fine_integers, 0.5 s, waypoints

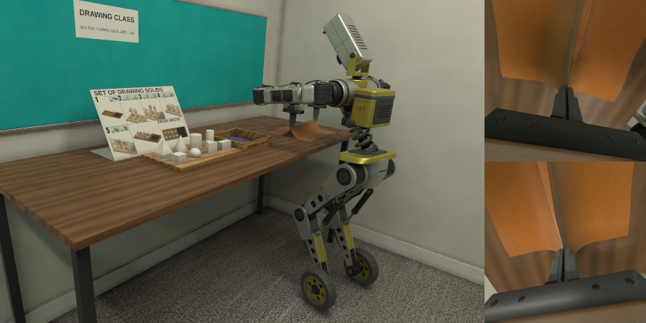R 482 -250 64, 1 0 -100, 95 32 1, 2. L 377 58 64, 0 0 -100, -95 -32 0, 2. Base. Camera -960 1398 437, 76 -57 -31, -59 -81 5
48152,-24980,6359,18286,25468,57,194,37672,5770,6400,25461,-18376,-17,195,0,0,0

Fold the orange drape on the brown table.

49006,-24750,15997,18332,25530,-60,0,38507,6104,15989,25470,-18372,0,0,-23,-1,1
